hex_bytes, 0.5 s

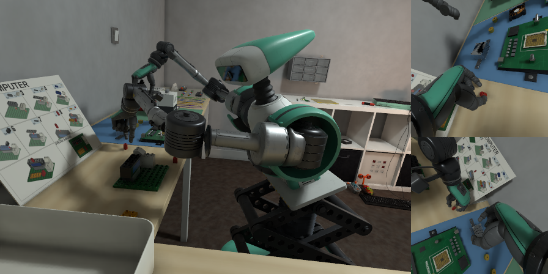R -246 191 1060, 1 100 0, -84 1 -54, 25, tips 15 19 124, 15 74 125, 6 44 74, -10 40 66, -21 39 60. L -277 334 943, 0 100 0, 63 -1 -78, 14, tips 15 -26 124, 15 -67 125, 6 -44 74, -10 -40 66, -22 -39 59. Base. Camera 379, 2 31 95, 100 -6 0

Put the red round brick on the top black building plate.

800800800800800800BFF8008008008008008008008008008008008008008008007547F88E87FF7FF81DD7B800800800800800800800800800800800800800800800800800800
